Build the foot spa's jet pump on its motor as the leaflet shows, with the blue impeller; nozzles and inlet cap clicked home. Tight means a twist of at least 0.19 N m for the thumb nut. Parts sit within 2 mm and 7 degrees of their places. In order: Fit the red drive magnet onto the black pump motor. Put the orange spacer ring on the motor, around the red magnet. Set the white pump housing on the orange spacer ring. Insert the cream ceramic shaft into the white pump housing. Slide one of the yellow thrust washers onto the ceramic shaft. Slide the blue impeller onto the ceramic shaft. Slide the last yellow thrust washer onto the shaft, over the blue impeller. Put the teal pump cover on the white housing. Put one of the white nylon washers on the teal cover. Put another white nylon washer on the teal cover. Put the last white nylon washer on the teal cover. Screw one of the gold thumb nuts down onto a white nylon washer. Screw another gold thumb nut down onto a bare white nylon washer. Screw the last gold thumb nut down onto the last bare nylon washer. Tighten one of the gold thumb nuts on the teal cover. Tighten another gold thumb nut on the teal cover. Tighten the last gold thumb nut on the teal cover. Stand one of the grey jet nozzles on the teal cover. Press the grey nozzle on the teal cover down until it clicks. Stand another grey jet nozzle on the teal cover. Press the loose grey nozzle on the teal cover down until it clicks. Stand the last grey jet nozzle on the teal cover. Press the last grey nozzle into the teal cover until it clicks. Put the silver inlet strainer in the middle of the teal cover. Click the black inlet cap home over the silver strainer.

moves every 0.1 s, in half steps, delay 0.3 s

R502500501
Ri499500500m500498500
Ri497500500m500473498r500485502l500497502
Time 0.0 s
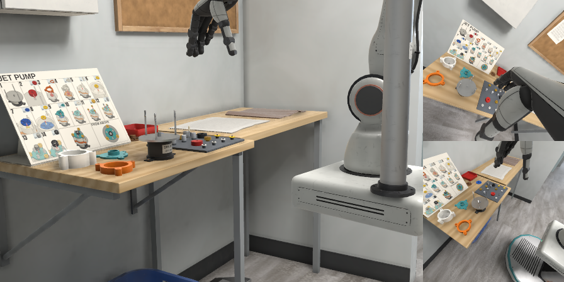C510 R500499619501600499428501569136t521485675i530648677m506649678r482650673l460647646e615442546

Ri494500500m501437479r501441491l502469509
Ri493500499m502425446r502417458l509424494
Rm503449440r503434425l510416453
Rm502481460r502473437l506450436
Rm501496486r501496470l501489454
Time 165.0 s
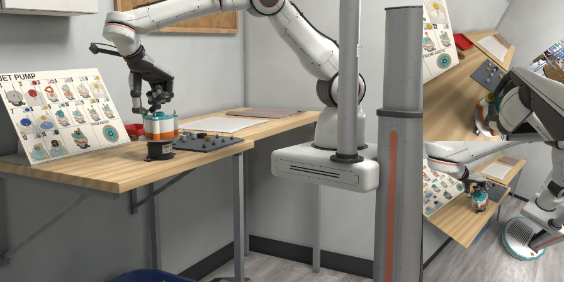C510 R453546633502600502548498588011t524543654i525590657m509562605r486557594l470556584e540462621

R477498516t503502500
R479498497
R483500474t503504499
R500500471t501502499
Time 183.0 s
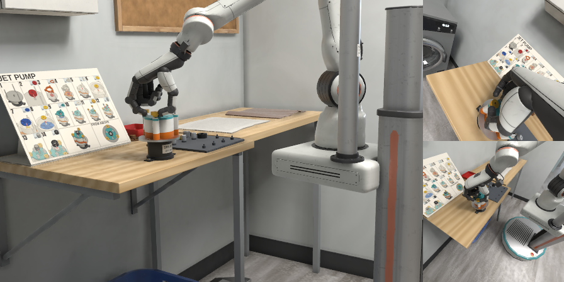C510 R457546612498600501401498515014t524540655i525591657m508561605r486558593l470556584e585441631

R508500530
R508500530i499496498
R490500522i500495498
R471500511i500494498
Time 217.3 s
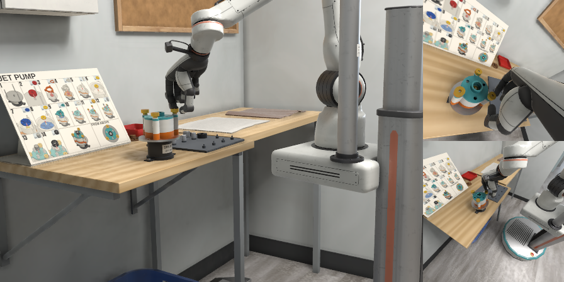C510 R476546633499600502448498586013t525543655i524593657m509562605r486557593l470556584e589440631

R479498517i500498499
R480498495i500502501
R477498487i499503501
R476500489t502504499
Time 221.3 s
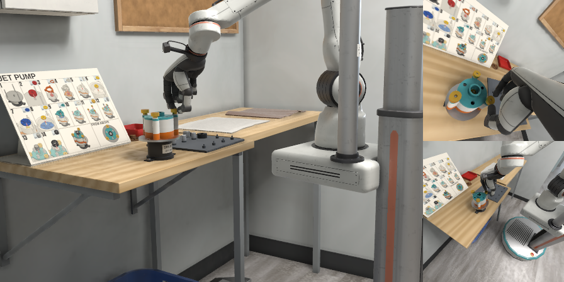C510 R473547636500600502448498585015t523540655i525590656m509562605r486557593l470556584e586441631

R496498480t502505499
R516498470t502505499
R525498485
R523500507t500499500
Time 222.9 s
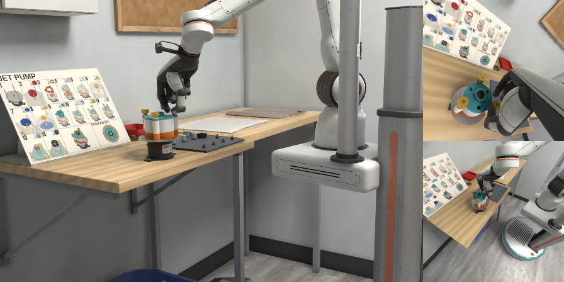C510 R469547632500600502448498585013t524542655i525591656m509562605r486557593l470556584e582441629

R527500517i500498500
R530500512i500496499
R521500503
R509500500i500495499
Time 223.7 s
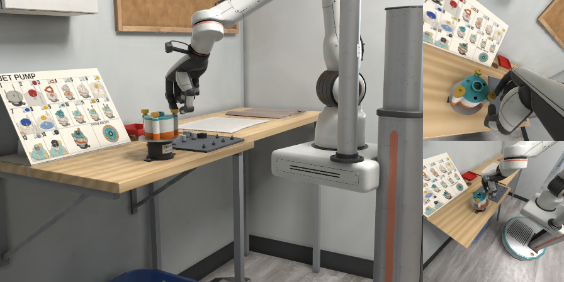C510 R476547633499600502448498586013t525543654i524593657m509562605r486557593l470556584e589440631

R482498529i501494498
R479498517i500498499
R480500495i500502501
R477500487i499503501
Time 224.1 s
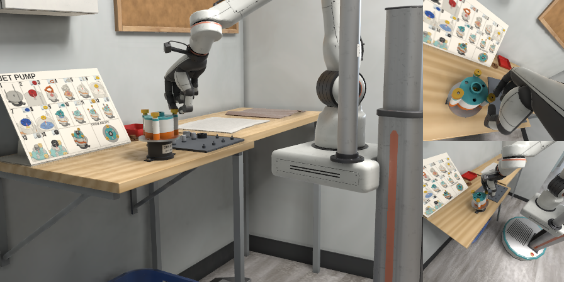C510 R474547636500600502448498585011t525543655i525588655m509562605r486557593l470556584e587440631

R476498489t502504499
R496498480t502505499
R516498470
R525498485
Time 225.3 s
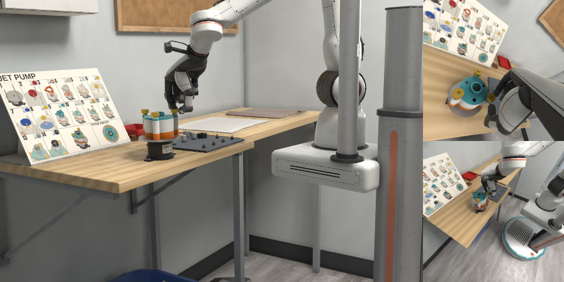C510 R474547636499600502448498585012t525543654i525590657m509562605r486557593l470556584e587440631

R476500489
R494498480t502505499
R515498472
R526498486t500502500
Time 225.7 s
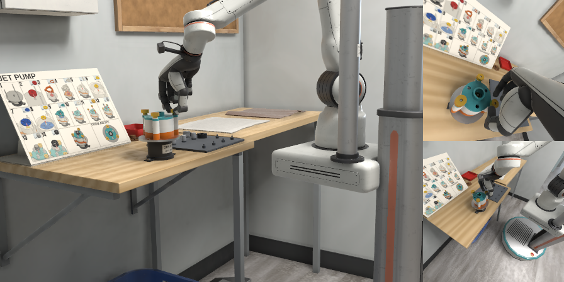C510 R469547634500600502448498585015t524540655i525591657m509562605r486557593l470556584e583441630

R523500507t500499500
R526500515
R529500514i500497499
R511500510i500495498
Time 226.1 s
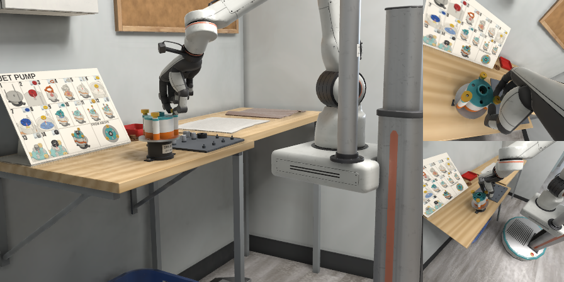C510 R472547631499600502448497585012t525544655i525593657m509562605r486557593l470556584e585441630

R489500508i500494498
R483498503i500495498
R489498499
Ri500500501
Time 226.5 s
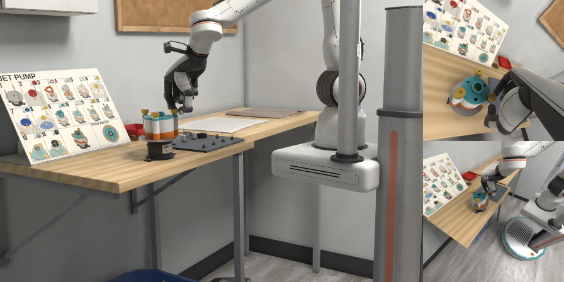C510 R474547633499600502448498585012t525543654i524591656m509562605r486557593l470556584e587441631

R499498502i500501501
hold
hold
R504478502
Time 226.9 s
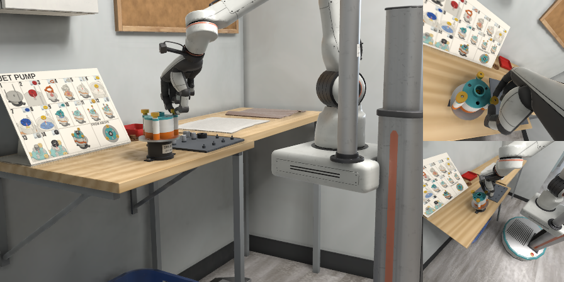C510 R472547633500600502448498586012t525543654i525590657m509562605r486557593l470556584e585441630

R504458502
R502452501
R502460501
R502474501
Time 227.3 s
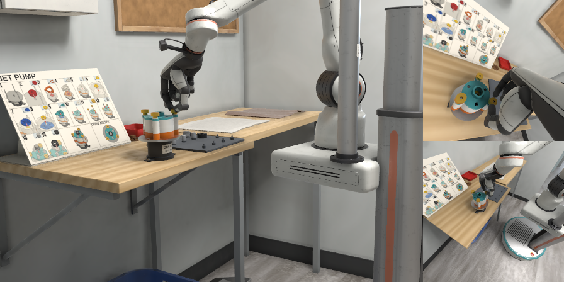C510 R472542633499600502448498585012t525543654i525590657m509562605r486557593l470556584e587440631

hold
hold
hold
hold
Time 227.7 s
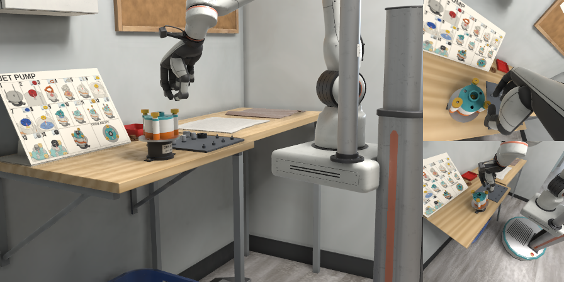C510 R472537633499600502448498585012t525543654i525590657m509562605r486557593l470556584e589440631

Rt500499502i499502503m500500501
Rt500491510i498514513m499501516
Rt499473521i500533521m498514545
Rt500455519i505547515m497554564
Rt498458509i508538504m499581549
Rt497472499i507520498m502566521
Rt498487498i505507499m503530502
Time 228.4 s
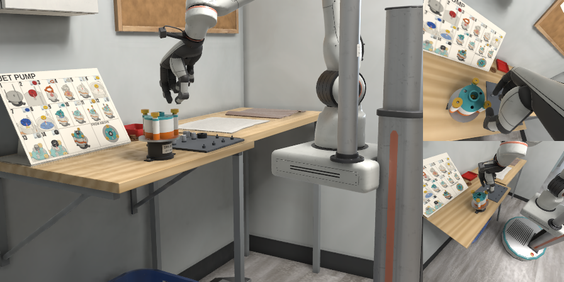C510 R472537633499600502448498585050t524523673i524619677m507569642r486557593l470556584e589440631

Rt499495499m502510500
hold
Rt500499500
hold
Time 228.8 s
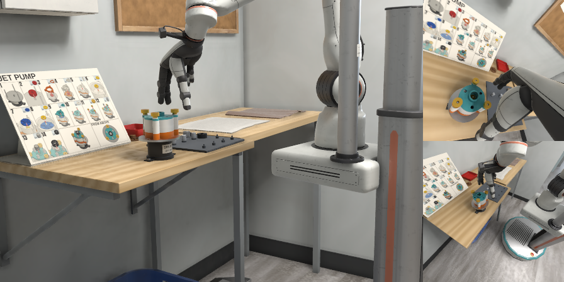C510 R472537633499600502448498585136t522486675i533649677m509646678r486557593l470556584e589440631

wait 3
R502496501500496500500t500511502i501496501m500495500
R502492501500494500500t500517502i501490501m500490500
R502490501500494500500t499516501i500491500m500489500
R502490501500492500500t499511500m500489500
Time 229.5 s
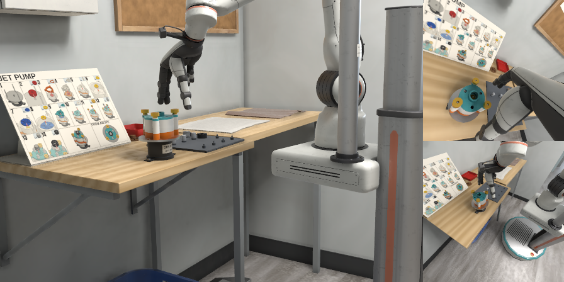C510 R472537633499600502448498585136t522485675i533646678m509649678r486557593l470556584e589440631

R502492501500492500500t500511500i500494499m500489500
R502492501500492500500t500513500i500491500m500489500
R502492501499492502500t500512500i500490500m500488500
R502492501499492502500t500509500i500490500m500488500
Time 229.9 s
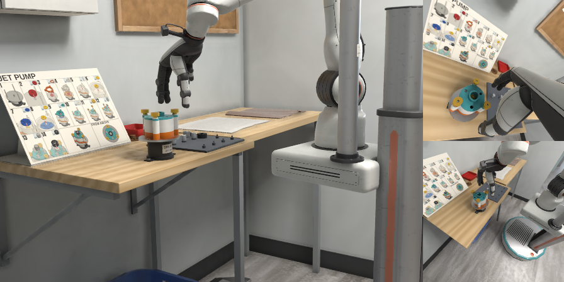C510 R472535633500600502443498582108t521505677i533634679m509634678r486557593l470556584e591440632

R502494501500490500500t500508500i500491500m500488500
R502496501500486500500t500508500i500490500m500488500
R502496501500484500500t500508500i500489500m500488500
R504496502499484502500t500508500i500489500m500487500
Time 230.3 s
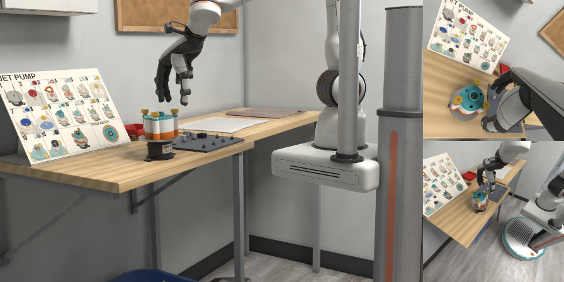C510 R472534633499600502438498578079t521519677i533621679m509618678r486557593l470556584e594440633

R504498502499484502500t500509500i500487500m500487500
R502498501500484500500t500509500i500486500m500487500
R502498501500484500500t500510499i500486499m500494499
R501496503499484502500t500509499i500493499m500495499
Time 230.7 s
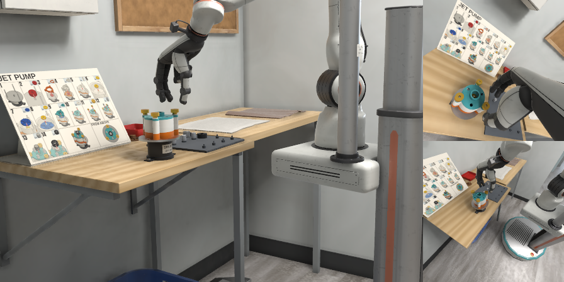C510 R472533633499600502429498570053t521529677i533607679m509602678r486557593l470556584e597440633

R501496503499484502500t500503500i500495500
R502496501500484500500t500502500m500498500
R502498501500484500500t500502500i500498500m500499500
R504498502499484502500t501512497i499494498m500494498r500500497l500500498
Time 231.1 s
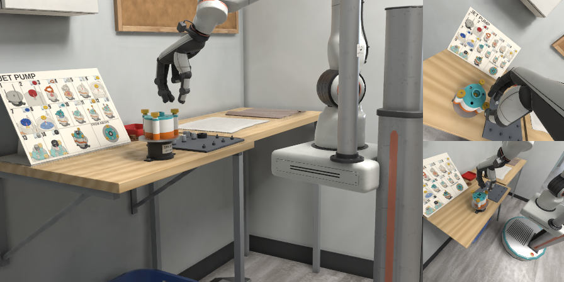C510 R472533633498600501420498560029t521541676i533592678m509591678r486557593l470556584e600440634

R504498502499484502500t500501500i500499500m500499500r500500501l500499500
R502498501500484500500i500502500m500502501r500500501
R502498501500484500500i501503501
R502496501499484502500l501500501
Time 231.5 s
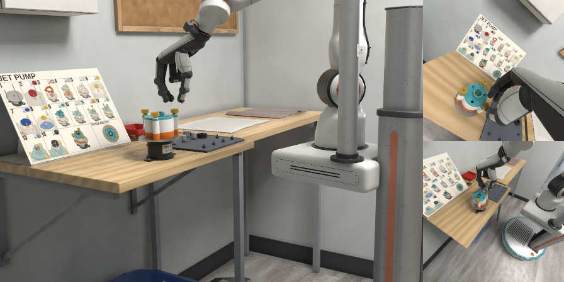C510 R472533633498600501413498550017t522548675i533587677m509587676r486557592l470556583e603440634

R504496502499484502500
R504498502500484500500
R502498501498484499500
R502498501498484499500
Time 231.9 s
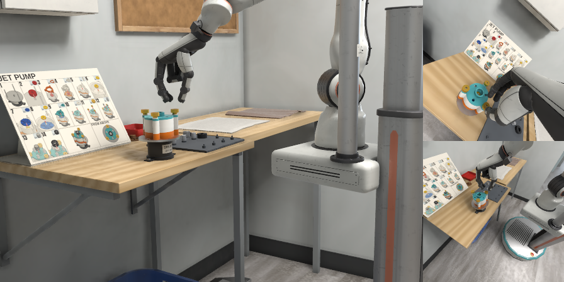C510 R472533632498600501408498538025t521543676i534590678m509590678r486557594l470555585e605440634

R501498503499484502500
R502498501499484502500
R502498501500484500500
R502496501500484500500
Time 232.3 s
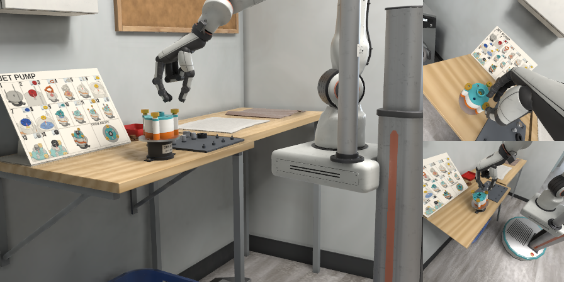C510 R472533632498600501404498526025t521543676i534590678m509590678r486557594l470555585e606440634

R501498503500484500500
R501498503497484501500
R502498501497484501500
R504498502500484500500
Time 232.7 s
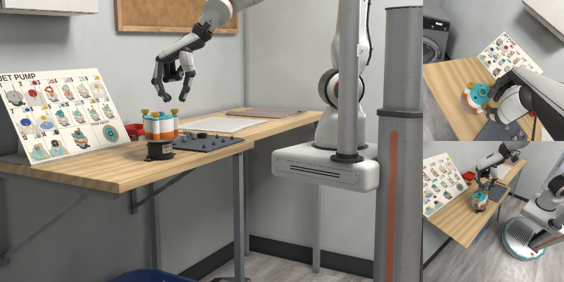C510 R472532632498600501401498514025t521543676i534590678m509590678r486557594l470555585e606440633

R504498502500484500500
R502498501498484499500
R502498501498484499500
R502502501500482500500
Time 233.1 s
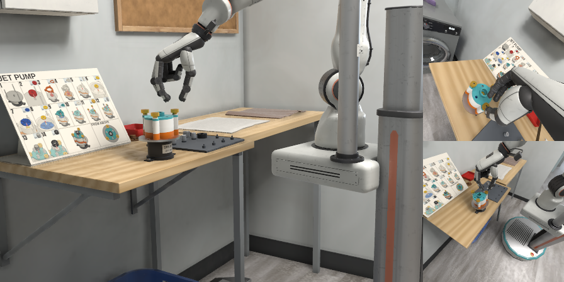C510 R472532632498600500400498501025t521543676i534590678m509590678r486557594l470555585e605440633

R502516501499474502500
R501532503497466501500
R501538503498474499500
R502536501
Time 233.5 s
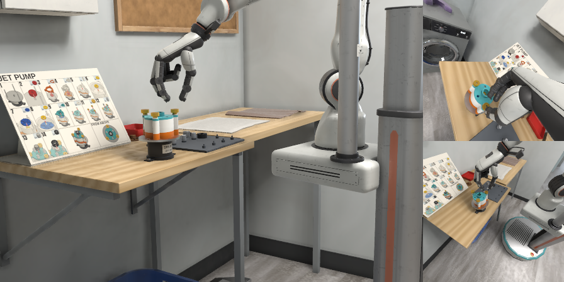C510 R472533632498600500401498487025t521543676i534590678m509590678r486557594l470555585e603440633

R502524501
hold
R502500501
hold
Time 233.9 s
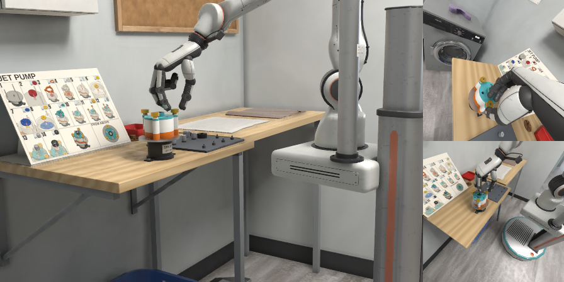C510 R472541632499600499404499472025t521543676i534590678m509590678r486557594l470555585e598440633

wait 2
Rt500504500i500495500m500496500
Rt500505500i500494500m500495500
Ri500494500m500495500
Rt500499500i500494500m500495500
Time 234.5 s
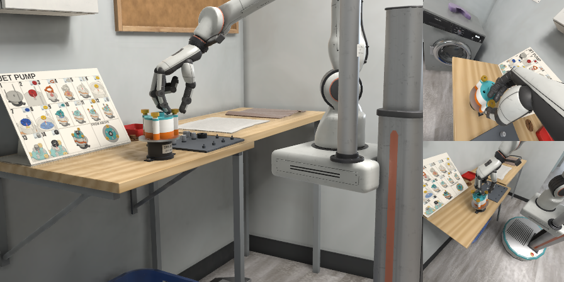C510 R472541632499600499404498472025t521543676i534590678m509590678r486557594l470555585e598440633

Ri500494500m500499500
R502498501i500493500
Rt501512497i499495498m500494498r500500499l500501499
Rt502523493i497490495m499489495r500500496l501500497
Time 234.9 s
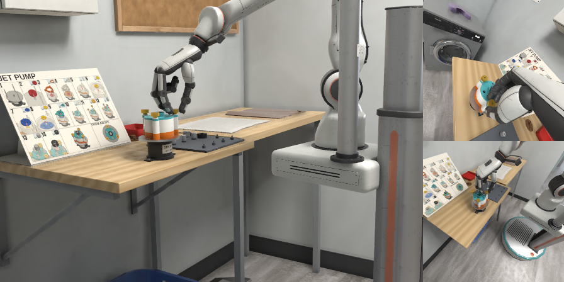C510 R472541632498600499404498472018t521544677i534582679m509585679r486557594l470555585e598440633

Rt502523493m499489495l501501496
Rt502525492i497489495m499487494r500500496l501501496
Rr500500496l501501496
Rt502524492r500500496l501501497
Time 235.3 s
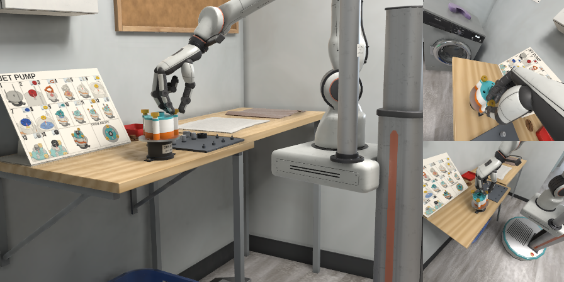C510 R472541632499600499404498472013t521547676i534579678m508584678r486557591l470555582e598440633

R501496503499506502500t502525491i497488495m500487494r500501496l500501497
R501498503500520500500r500501496l500501497
R502498501500532500500t503529490i497487495m500485493r500501496l500501497
R502498501502534501500t503532488i497485494m499483492r500501496l500501497
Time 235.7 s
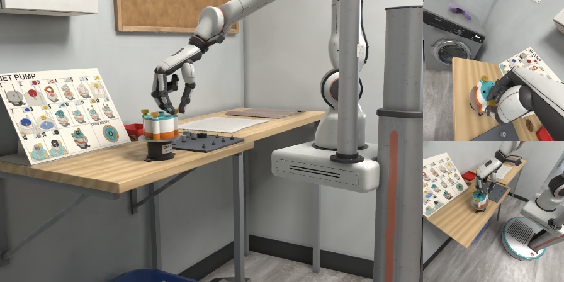C510 R472541632499600499404498473013t521547676i534579677m508583678r486557586l470557578e599440633

R502498501502534501500t504534487i497484494
R502496501500534500500m499482492r499502498l500501498
R502498501500534500500
R502498501500534500500
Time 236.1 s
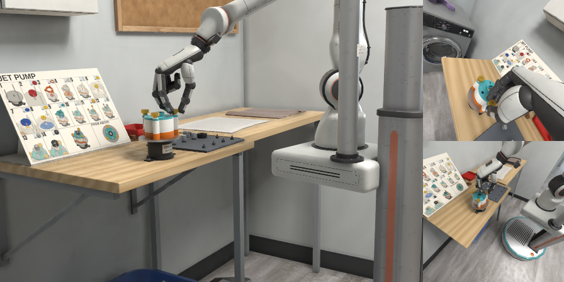C510 R472541632498600499400498495012t521548676i534578677m508584678r486558581l469559574e602440633

R502498501500534500500t504533487i496486494m499481491r500502499
R502498501502536501500
R502498501503538499500
R502496501501538498500
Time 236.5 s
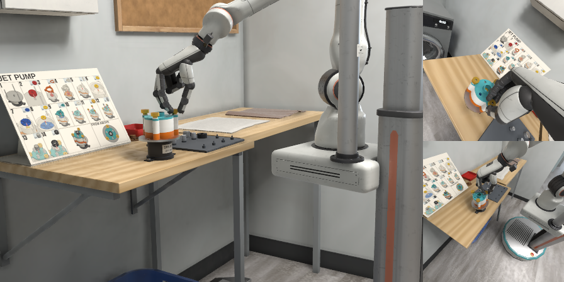C510 R472541632498600499402498521011t520548676i534577677m508584678r486560580l469559572e602440634

R502496501500538500500
R504498502500536500500
R504498502501536498500
R504496502501536498500
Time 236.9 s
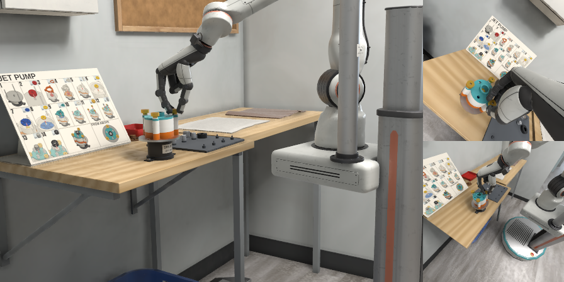C510 R472541632498600501412498548011t520548676i534578677m508584678r486561579l469559572e599440634

R504498502501536498500
R504498502501538498500
R504496502501536498500
R504498500498536499500
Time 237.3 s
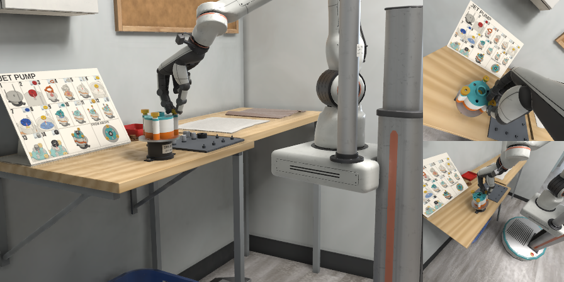C510 R471541632498600502429498570011t519548676i534577677m508585678r486561579l469559572e593440632

R504498500498538499500t507532488m500479490
R506498501499538497500i497488495m500478489
R506498501499538497500
R506498501499538497500
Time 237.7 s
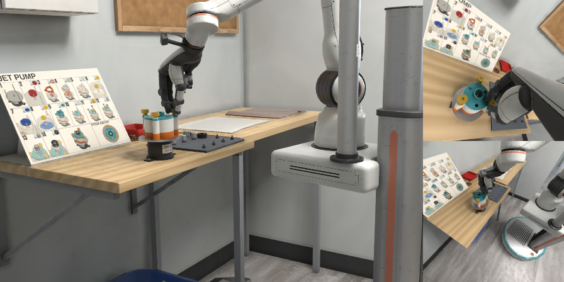C510 R471541632498600502450497587010t520550675i533576677m508586679r486561579l469559572e585441630

R506498501499536497500m497476488
R507498499499538497500
R509498500499538497500
R509498500499538497500
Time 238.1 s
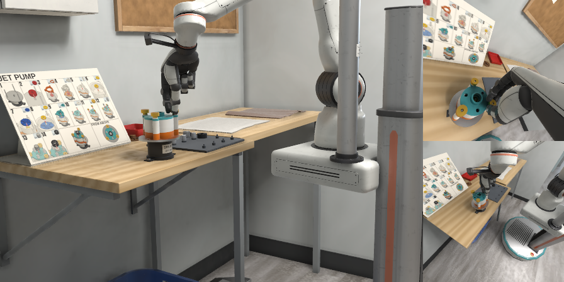C510 R471541632499600503476497597010t520550675i533576677m510587679r486561579l469559572e576443627

R509498500498538499500
R510498498498538499500i498490496
R508498497497538496500
R508498497497540496500
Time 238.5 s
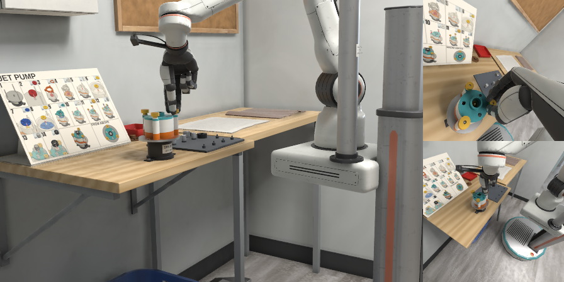C510 R470541632500600503504497600009t519550675i533576677m508587679r486561579l469559572e567445625

R509498495498540499500t508530489i497492497m500474487
R511498496498538499500
R510498498496538498500t510529489m499472486
R509498495496540498500
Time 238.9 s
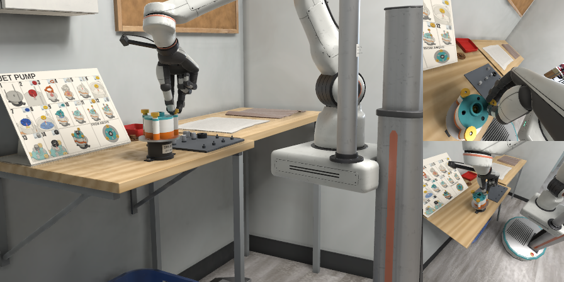C510 R470541632501600503531496595009t517551675i534574676m508588679r486561579l469559572e559449623

R510498493496538498500t513531488i498493497m495471485
R508498493496526498500
Rt515531488
hold
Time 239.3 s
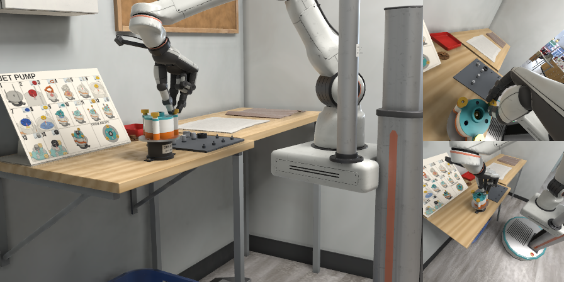C510 R470541633501600503556496583011t515550675i533575677m513589679r486561579l469559572e552453623

hold
Rt509517495i498495498m499485494
Rt501502500i500499500m500498500
Rt500499500i500501500m500501500
Rt500499500i500502500
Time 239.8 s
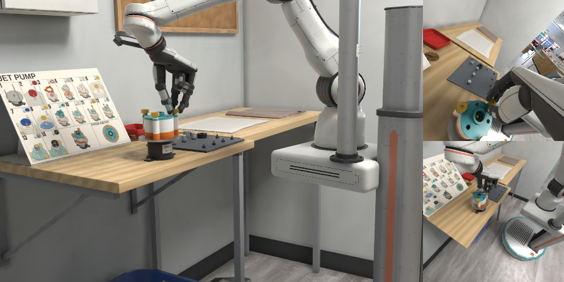C510 R470541633502600503562496578010t515550675i534576677m509588679r486561579l469559572e551453623

Rt500498500i499502500m500501499
Rt500497500i499502500m500501499
Rt502495500i500510500m500504499r500499502l500499502
Rt504496501i500513500m500503499r500497509l501497508
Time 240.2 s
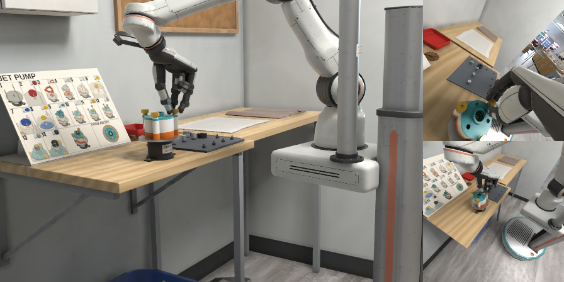C510 R470541632502600503562497578015t515548676i535579678m509591679r486561579l469559572e551453623

Rt505498501i499512500m500501500r500498506l501498505
Ri498507500m500497500r500496506l501497505
Rt502500500i499499500m500496500r500497505l501498504
hold
